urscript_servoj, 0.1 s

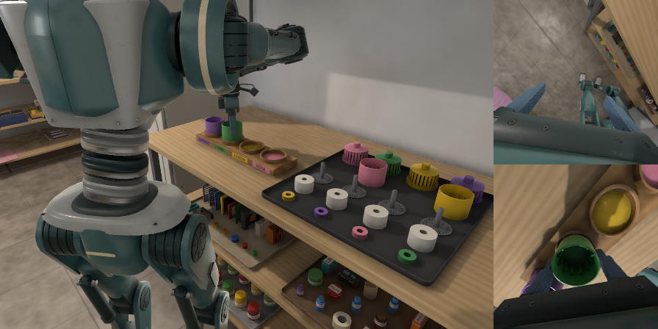R joints 84 24 -106 75 -91 71 -55, 528 -131 81, 0 -1 -100, -96 -29 1, 75. L joints -20 116 22 137 -74 72 -126, 302 284 257, 0 0 -100, 0 -100 0, 110. Torso joints 471. Base. Camera -576 -379 502, 88 16 -45, 16 -99 -2
servoj([1.4662, 0.4253, -1.8561, 1.3133, -1.5840, 1.2375, -0.9591]) # right
rq_move(82) # right
servoj([-0.3577, 2.0223, 0.3771, 2.3907, -1.2853, 1.2564, -2.2033]) # left
rq_move(0) # left
set_torso([0.471])
set_base([0.000, 0.000, 0.0000])

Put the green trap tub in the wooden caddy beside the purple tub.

servoj([1.4464, 0.4212, -1.8623, 1.3004, -1.5965, 1.2173, -0.9626]) # right
rq_move(94) # right
set_base([0.000, 0.000, 0.0002])
